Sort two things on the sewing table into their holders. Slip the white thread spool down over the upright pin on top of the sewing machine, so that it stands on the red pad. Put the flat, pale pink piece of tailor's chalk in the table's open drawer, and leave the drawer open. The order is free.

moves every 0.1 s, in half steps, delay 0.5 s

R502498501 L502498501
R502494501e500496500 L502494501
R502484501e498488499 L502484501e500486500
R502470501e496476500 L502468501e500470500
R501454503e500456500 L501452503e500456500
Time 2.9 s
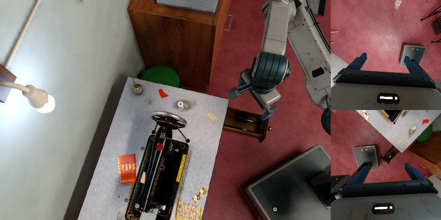C569 R548720336500600500452500587110e577700414 L638721089500600500452500587110e714673137

R503440504e515428501 L503438504e498442504
R504432502e531402501 L503430504e495434504
R504434502e525412500 L504434502e496438503
R502440501e512428499 L502440501e497442501
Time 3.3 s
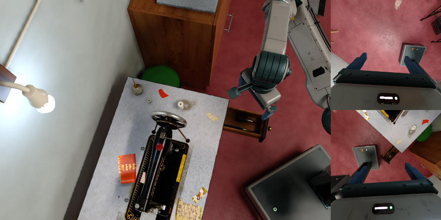C569 R548719336500600500451500587110e577699414 L638720089500600500452500587110e714672137

R502444501e500444500 L502444501e498446499
R499444502e503440499 L500442500e497444501
R499444502e503442499 L501442503e500446500
R501444503e503444499 L501442503e500444500
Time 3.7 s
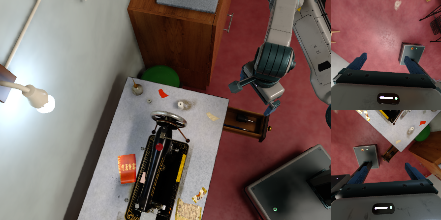C569 R548709336501600500451500587110e579688414 L638710089500600500452500587110e714663137

R504446502e496454500 L504446502e501448498
R504446502e496452500 L504446502e500446500
R502446501e496450500 L502446501e500448500
R502452501e482470500 L502452501e502452496
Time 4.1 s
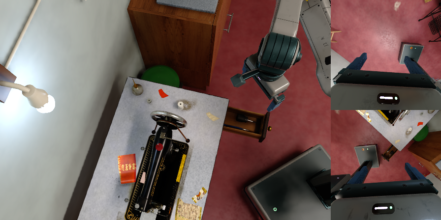C569 R548700336500600500451500587110e581677414 L638700089500600500451500587110e714654137

R502464501e469494499 L502464501e503462495
Re473506500 L501480503
L501490503
hold
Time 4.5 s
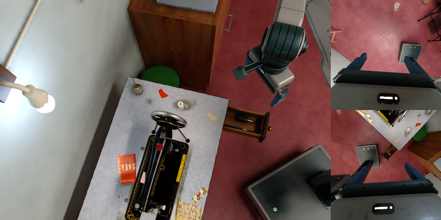C569 R549691336500600500451500587110e581668414 L638691089500600500452500587110e714645137

hold
hold
hold
R504498502498500499500
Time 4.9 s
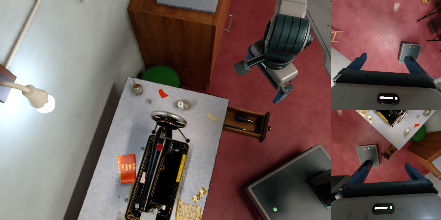C569 R548685336500600500452500587110e577665414 L638686089500600500452500587110e714638137

R504500500498498495500
R508502497497498492500
R512504495498496487500
R517504493495496484500
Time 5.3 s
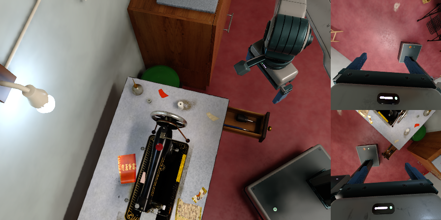C569 R548685336500600500451500587110e577665414 L638686089500600500452500587110e714638136

R521504491494494481500
R524504488491494477500
R525504486492494473500
R529502484489492469500
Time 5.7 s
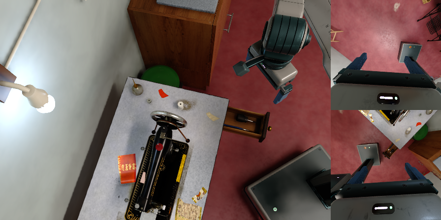C569 R549686335503600499451503587110e576665414 L638686089500600500452500587110e714638137

R532500483487492464500
R537496481486490461500
R537494481485490456500
R538488479484490453500
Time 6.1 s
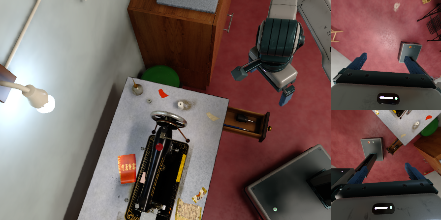C569 R552687333515599496449511585110e574667414 L638686089500600500452500587110e714638137

R538484479481490450500
R537476481480490447500
R536470483478490443500
R532462485475490440500e475530492
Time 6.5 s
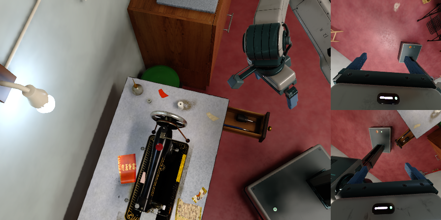C569 R557687330535593490449528581110e571669413 L638686089500600500452500587110e714638137

R525454486474490437500e479532493
R517446489472492433500e480528492
R508440493471492431500
R496434498468494427500
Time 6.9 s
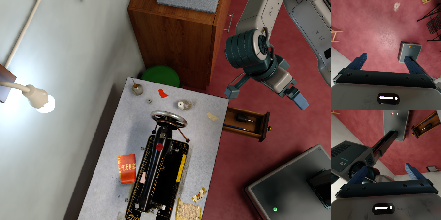C569 R563684326561577484456551574110e568671411 L638686089500600500452500587110e714638137

R483430502467494424500e483544493
R466428509466496423500e485548494
R449430516463498420500e491542495
R432432523462502417500e489548494
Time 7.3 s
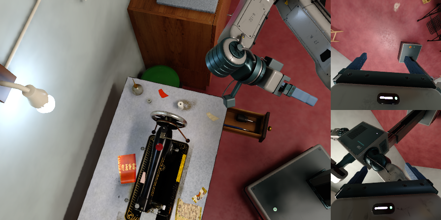C569 R567676324586547479475574562110e564676410 L638686089500600500452500587110e714638137

R414438532460504416500e496552495
R395448542459506413500e498554495
R376462552456508412500
R360482565455512409500
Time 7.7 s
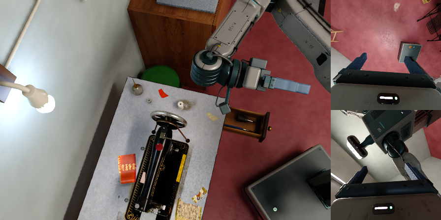C569 R563665324597501477510588546110e561683409 L638686089500600500452500587110e714638136

R347504578453514408500
R337528591453518408500
R333556604452522407500
R332588618452526407500
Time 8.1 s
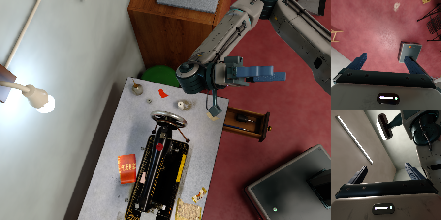C569 R551656328588457480548583528110e560692408 L638686089500600500452500587110e714638137

R339620631451530404500
R353652644450532406500
R372682659450536406500
R398710670450542406500
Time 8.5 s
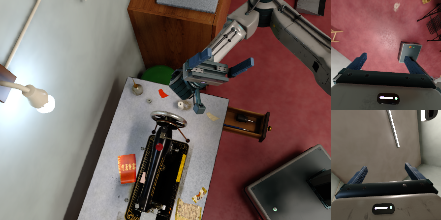C569 R522657341546411494589546502110e561702408 L638686089500600500452500587110e714638137

R429734679450546406500
R467754688449550408500
R509768694450554411500
R550776698451558413500
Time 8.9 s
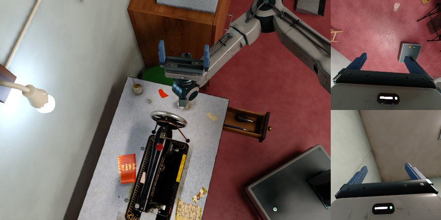C569 R495677363494402518597491480110e566711409 L638686089500600500452500587110e714638137

R591780698451560411500
R620786698450558411500
R612772683450542415500
R558724641453514430500
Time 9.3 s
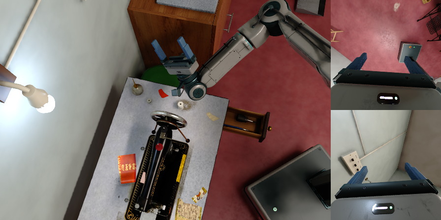C569 R483717393456426550570436467110e575719411 L638686089500600500452500587110e714638137

R480658582457484453500
R414600527464462470500
R375560489470448480500
R362536466474442484500
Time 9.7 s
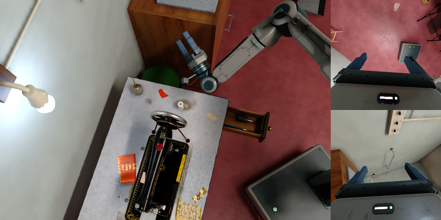C569 R497764426450469581518405475110e587725413 L638686089500600500452500587110e714638137

R364524454477438484500
R374520448478438482500
R389518444479440480500
R403520443481444476500
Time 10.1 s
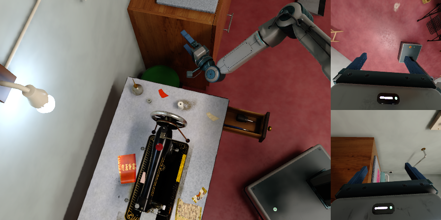C569 R494791440440503580491400497110e593729413 L638686089500600500452500587110e714638137

R420520442483446473500 L502498501
R435520443484448471500
R451522447484450469500
R468522454485454468500
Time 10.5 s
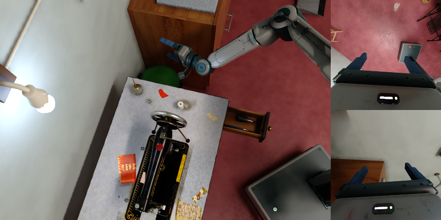C569 R472796433418519554481402505110e588729411 L638686089500600500452500587110e714638137

R482524461487458464500
R495524466488460462500
R506522471488462462500
R516520474489466460500
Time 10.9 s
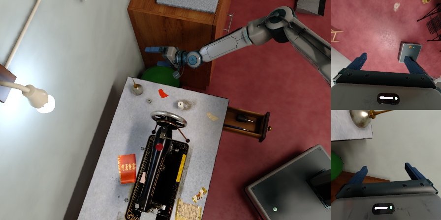C569 R458800424410536525465407507110e583729410 L638686089500600500452500587110e714638137

R526518480489468460500
R534516486490472459500
R543514491490474459500
R549510496490476459500
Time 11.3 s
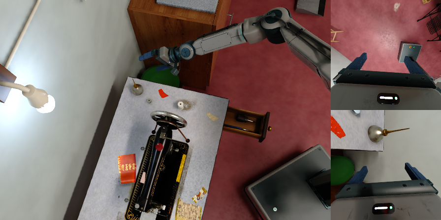C569 R455805417416555499445416503110e579728408 L638686089500600500452500587110e714638137

R555506499490478459500
R558500501489482460500
R562496503489484460500
R563492504489486460500
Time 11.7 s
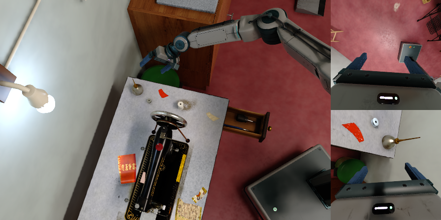C569 R459809414433572482428431496110e575727407 L637686089500600500452500587110e714638137

R566490507486486461500
R566488507487488464500
R566484507486490466500
R564482506485492468500
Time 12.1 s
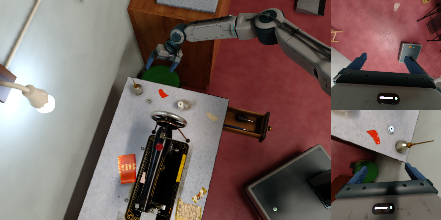C569 R467810413454583470415449490110e572726406 L637686089500600500452500587110e714638137

R564478506484492469500
R561476505484494474500
R558474505483494476500
R555474504484496478500
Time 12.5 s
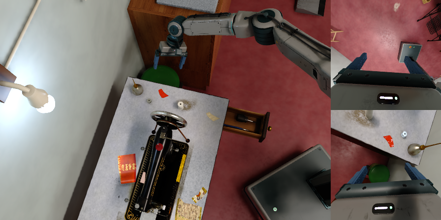C569 R478809414475589461406468486110e569725405 L637686089500600500452500587110e714638137

R550474504484496478500
R544476503487496482500
R539476502486496484500
R536478501487496486500
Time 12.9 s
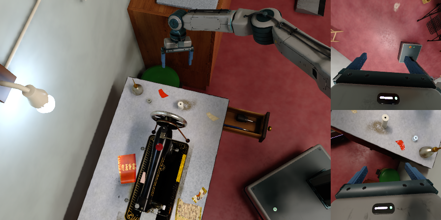C569 R488806415492588452403483484110e568724405 L637686089500600500452500587110e714638137

R531478501489498487500
R527482500491498491500
R521484502493498492500
R516486499
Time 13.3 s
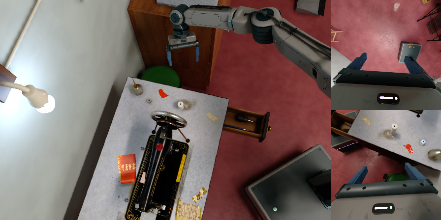C569 R496802416504583445402493483110e568723405 L638686089500600500452500587110e714638137

R512490499496500495500
hold
R504496500498500499500
hold
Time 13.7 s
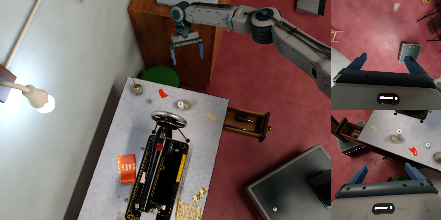C569 R501799416510579440402498481110e567723405 L637686089500600500452500587110e714638137

hold
hold
hold
R503496499
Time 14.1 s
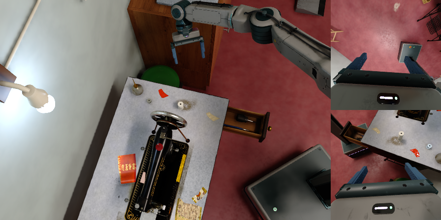C569 R502798416512578438402500481110e567723405 L638686089500600500452500587110e714638137

R504494500
R504494500
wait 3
R492506473504500502460
R481514445508498502460
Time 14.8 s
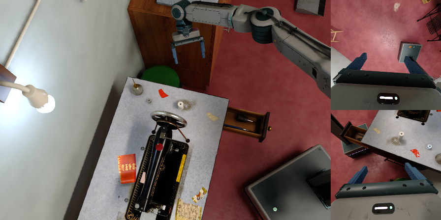C569 R502798416512578438402500481110e567723405 L637686089500600500452500587110e714638137

R471524413514498503460
R466528392518498505460
R462532379522500505469
R464534375526500507500
R465536380524502506500
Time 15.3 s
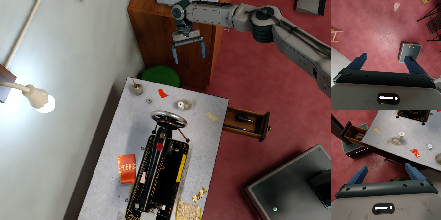C569 R502798416512578438402500481110e568722406 L637686089500600500452500587110e714638137

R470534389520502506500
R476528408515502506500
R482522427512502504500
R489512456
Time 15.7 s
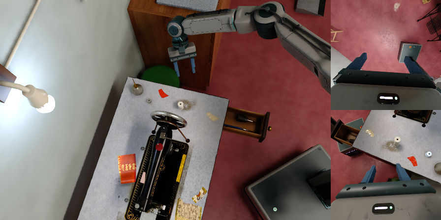C569 R496803399511584446402501480056e570720408 L638686089500600500452500587110e714638137

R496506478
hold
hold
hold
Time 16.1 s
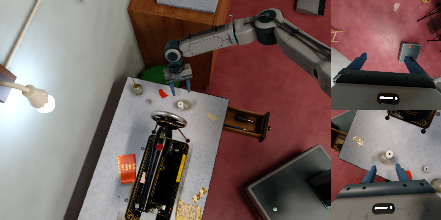C569 R491809380509590457402501481056e571727405 L637686089500600500452500587110e714638137

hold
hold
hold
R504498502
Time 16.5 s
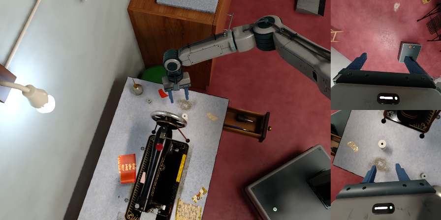C569 R489811375508591460402500481056e571731403 L638686089500600500452500587110e714638137

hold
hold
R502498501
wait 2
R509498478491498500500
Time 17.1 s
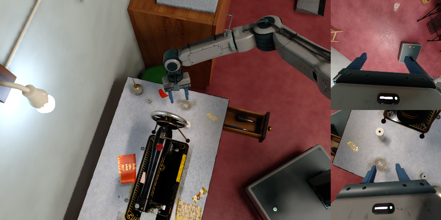C569 R490811375508591460402500481056e571731403 L638686089500600500452500587110e714638137

R517498450481498497500
R529500418471500494500
R534502400465500493500
R532506399465500493500
R528512407471500496500
R521522425481500497500
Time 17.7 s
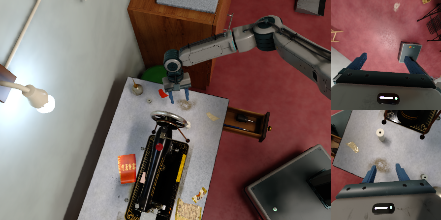C569 R490811373508590458402500481056e571731403 L637686089500600500452500587110e714638137

R517534441
R511534458
R508528472498500499500
hold
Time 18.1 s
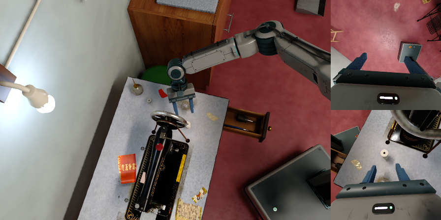C569 R495812357512581442402500481056e573736401 L638686089500600500452500587110e714638137

hold
hold
R502498501500500500462
hold
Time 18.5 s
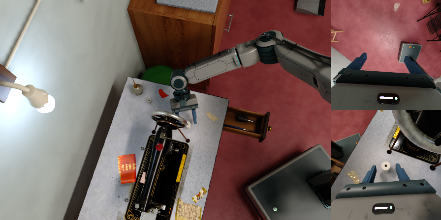C569 R498817348512577437402500481056e575744397 L638686089500600500452500587110e714638137

hold
hold
hold
hold
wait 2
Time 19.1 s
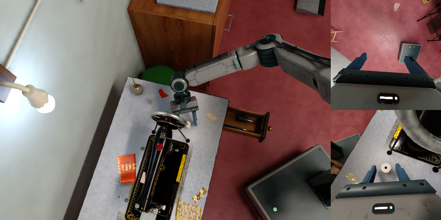C569 R498819346513577437402500481056e575747395 L638686089500600500452500587110e714638137

hold
R500498500499500502490
hold
hold
R502498501
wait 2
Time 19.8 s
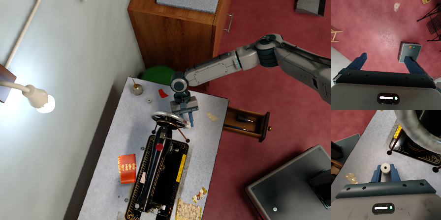C569 R498819346513577437402500481024e575747395 L638686089500600500452500587110e714638137

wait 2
R504480500
R511464497498502499500
R537456485496504500500
R566458469490508497500
R594464454486510497500
R609468442484512496500
